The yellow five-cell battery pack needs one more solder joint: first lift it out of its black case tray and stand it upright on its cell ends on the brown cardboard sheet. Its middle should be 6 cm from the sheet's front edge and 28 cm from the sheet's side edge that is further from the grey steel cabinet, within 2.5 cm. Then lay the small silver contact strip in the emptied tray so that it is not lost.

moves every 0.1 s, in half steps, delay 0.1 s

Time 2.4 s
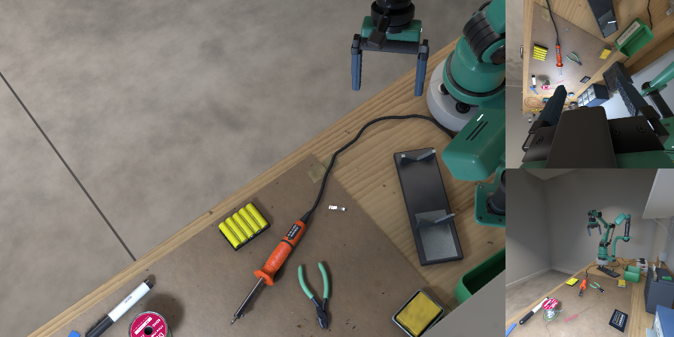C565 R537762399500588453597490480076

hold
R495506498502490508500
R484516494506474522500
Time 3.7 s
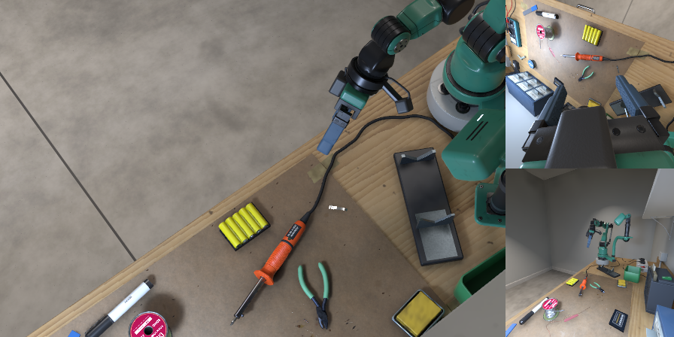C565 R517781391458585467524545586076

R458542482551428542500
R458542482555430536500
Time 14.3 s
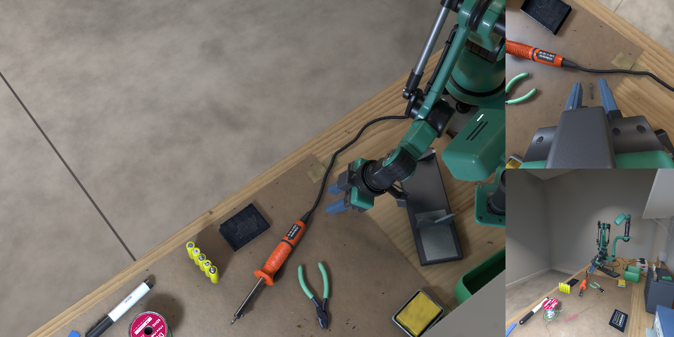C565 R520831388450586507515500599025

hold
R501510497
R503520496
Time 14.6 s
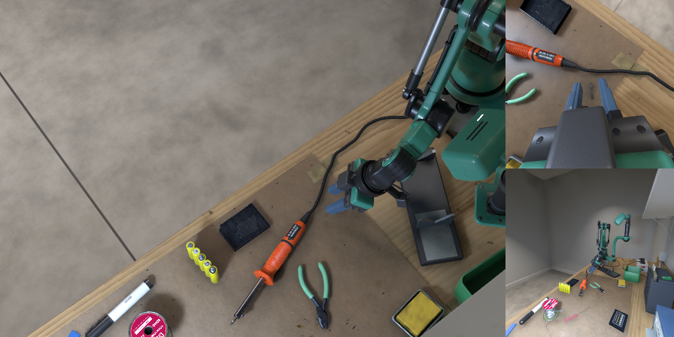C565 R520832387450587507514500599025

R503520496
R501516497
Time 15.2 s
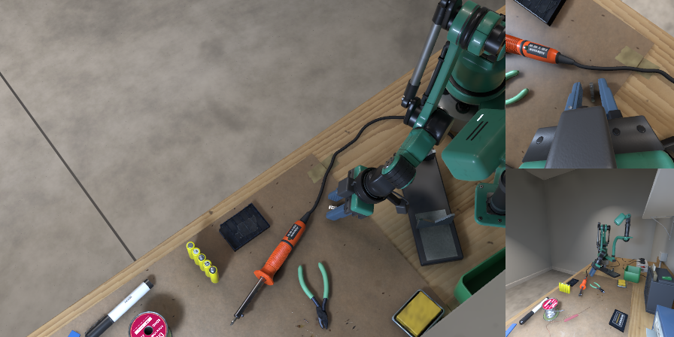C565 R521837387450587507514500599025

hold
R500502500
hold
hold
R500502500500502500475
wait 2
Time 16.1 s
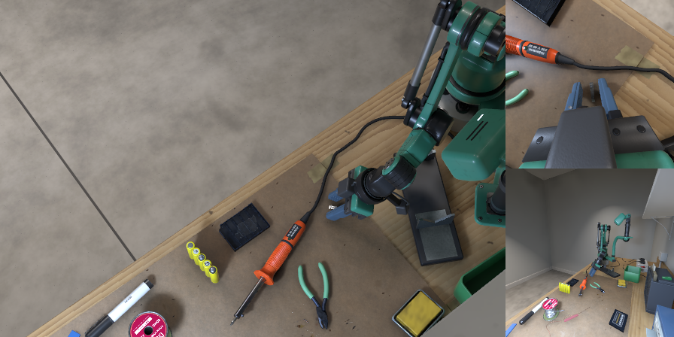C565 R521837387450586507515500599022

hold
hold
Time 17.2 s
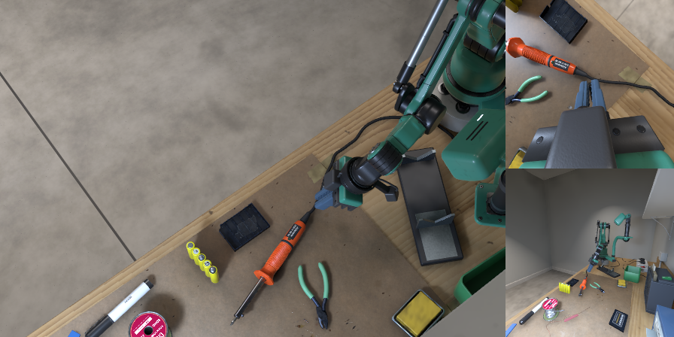C565 R513826385452588499501502600005

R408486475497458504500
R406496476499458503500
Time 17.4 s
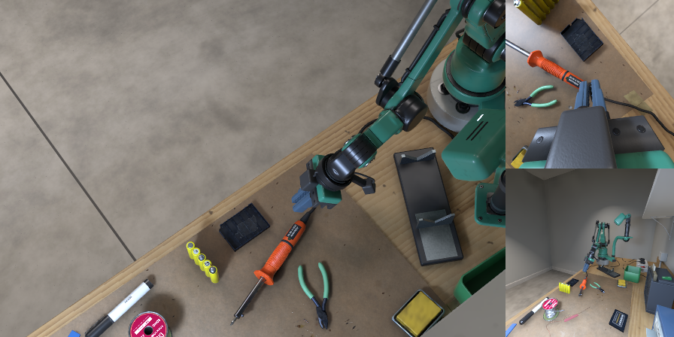C565 R503824382452587490486503599005

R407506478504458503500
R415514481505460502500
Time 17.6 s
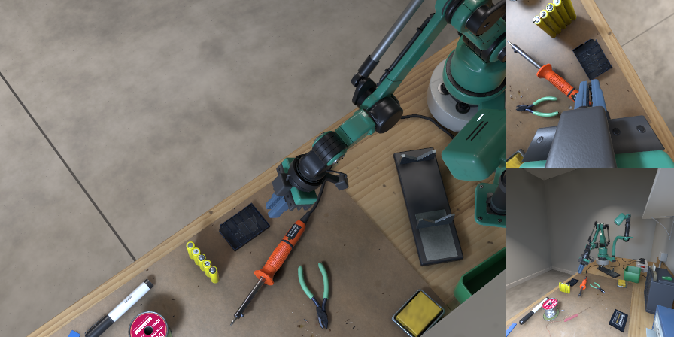C565 R493824380454587483471503596005

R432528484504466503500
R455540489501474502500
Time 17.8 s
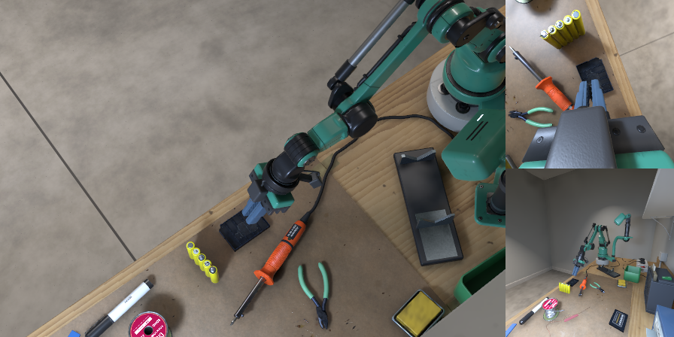C565 R484826378456587478457501590005

R479540493501486502500
R495534498501494502500
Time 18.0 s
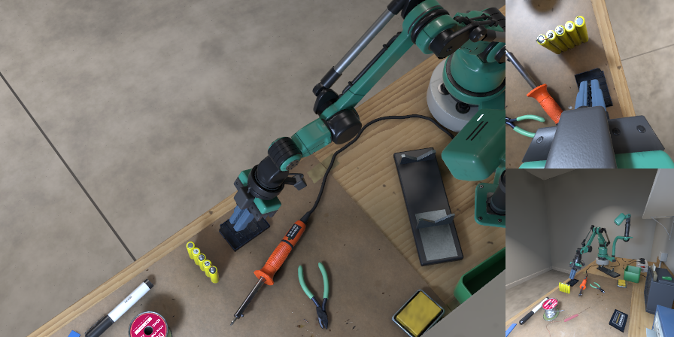C565 R480830377457587475450500586004

R500520500
R500508500
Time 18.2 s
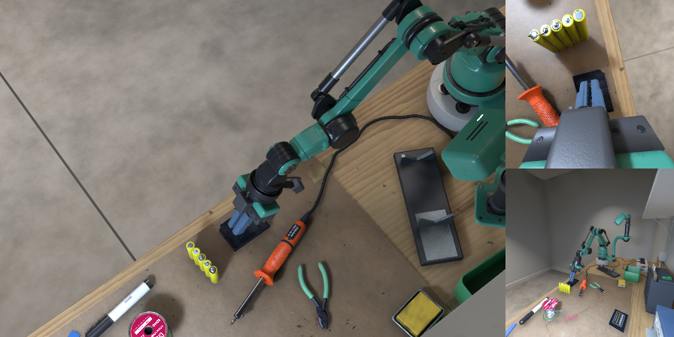C565 R479833376457586474448500586004

hold
hold
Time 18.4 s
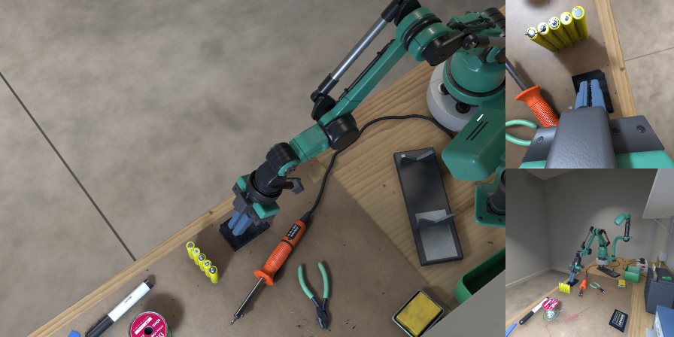C565 R479834376457586474448500586004

R500504500
R500510500
R500514500
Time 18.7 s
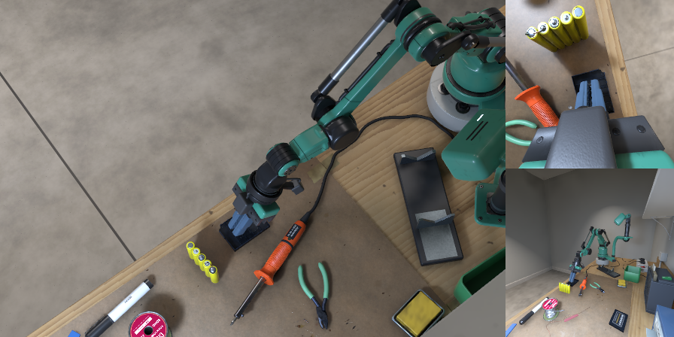C565 R479834376457586474448500586004

R501512502
hold
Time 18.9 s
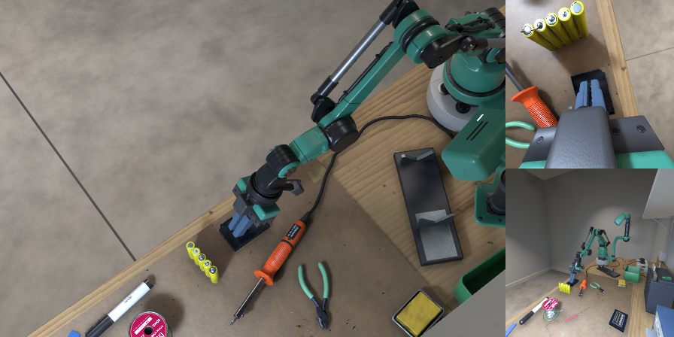C565 R479836376457586474448500586004

R500502500
hold
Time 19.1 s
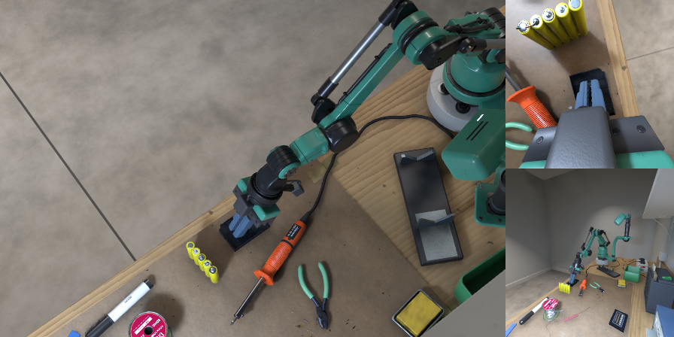C565 R480836377457586474448500586004

hold
R500500500500500500511
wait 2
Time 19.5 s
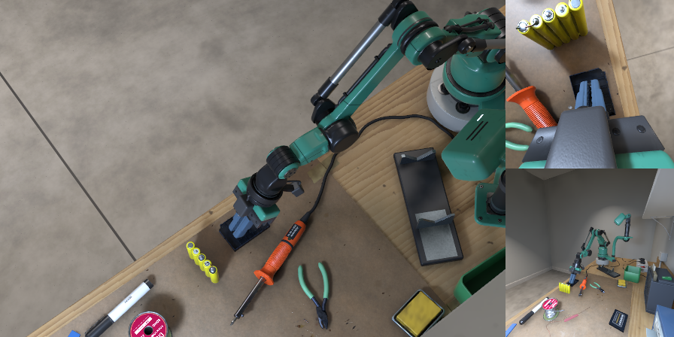C565 R480837377457586474448500586004

hold
hold
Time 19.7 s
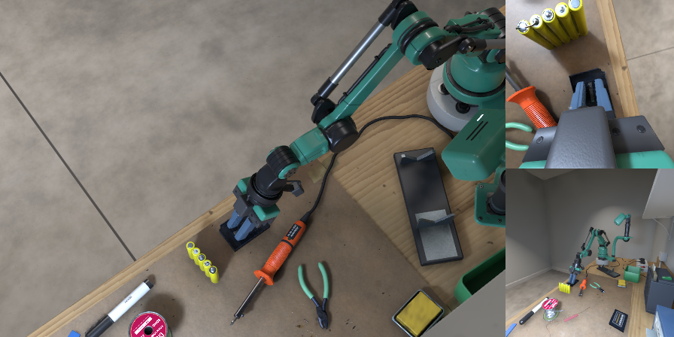C565 R480837377457586474448500586015

hold
R500496500
R500474500497500504500
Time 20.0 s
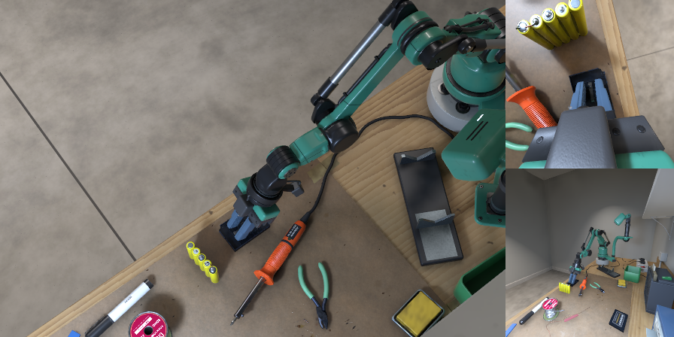C565 R480836377457586474448500586015

R502448499494500510540
R509426505486500522500
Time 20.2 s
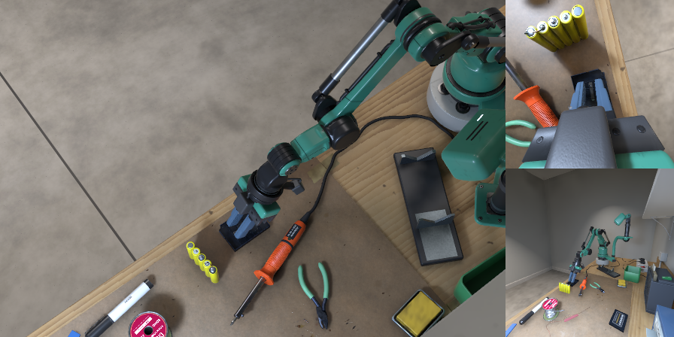C565 R480833377455585473448500586015

R516416510481500534540
R516428510482500531540
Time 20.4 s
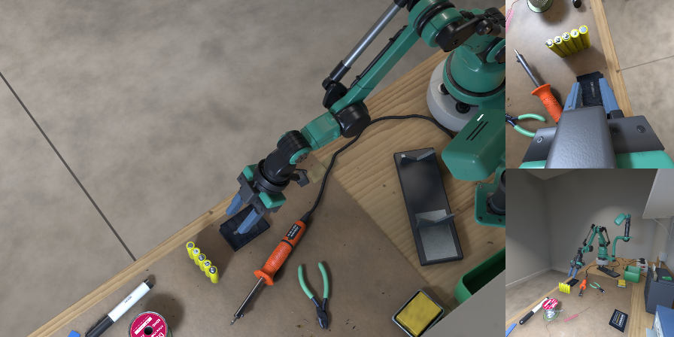C565 R481824377447579468448500586038

R514448506485500525527
R506474504
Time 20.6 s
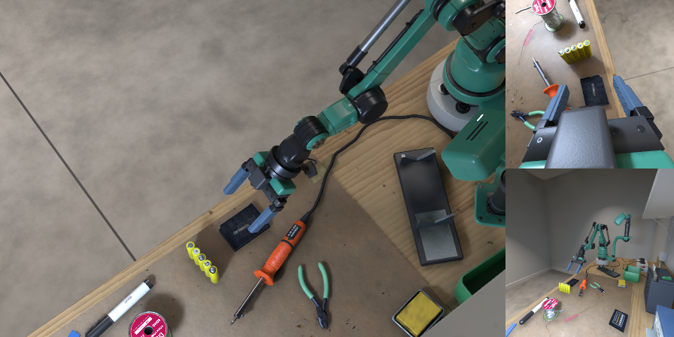C565 R483817378439570463449500586075

R501492502497500504500
hold
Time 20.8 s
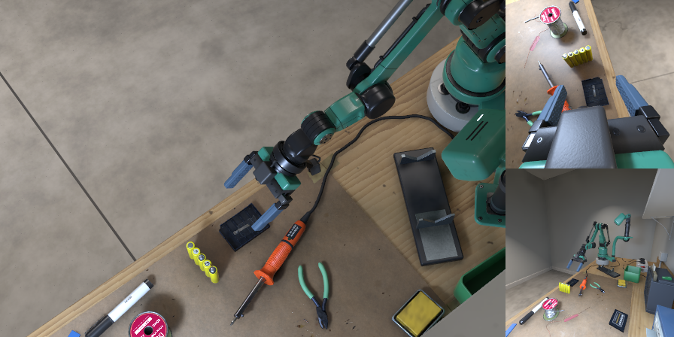C565 R483815379436567462449500586076

hold
hold
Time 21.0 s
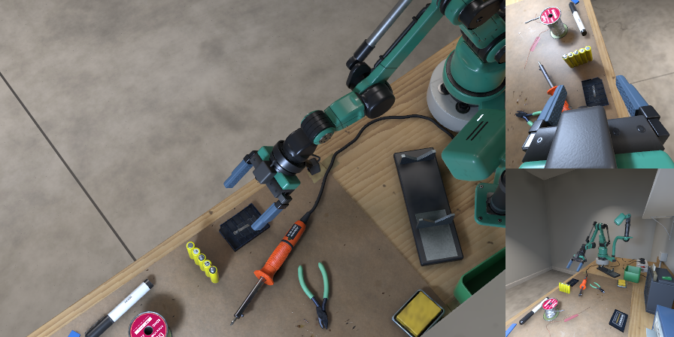C565 R483815379436567462449500586076

hold
hold
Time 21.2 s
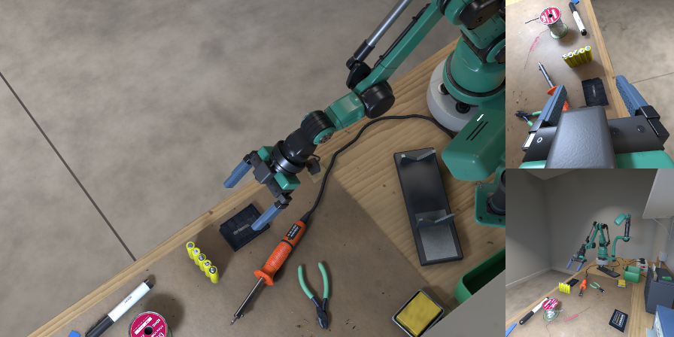C565 R483815379436567462449500586076

hold
hold
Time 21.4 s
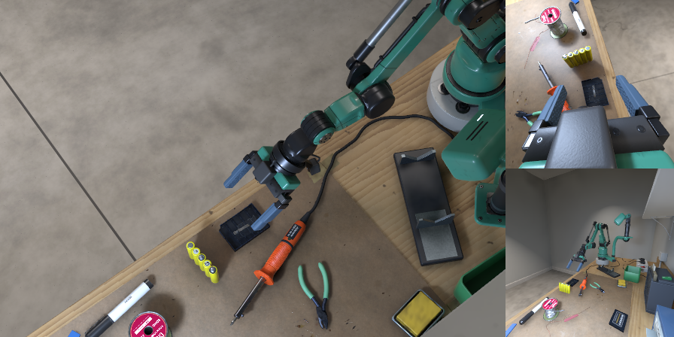C565 R483815379436567462449500586076

hold
hold
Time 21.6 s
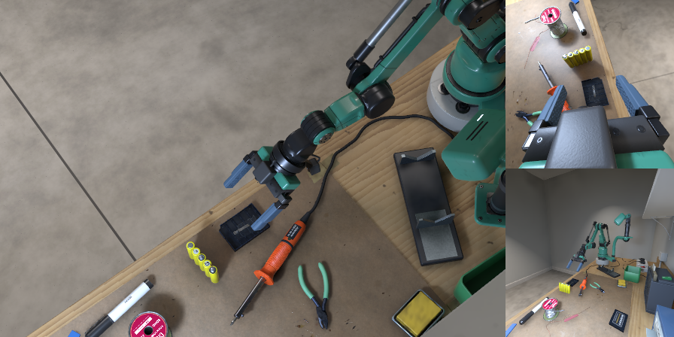C565 R483815379436567462449500586076

done
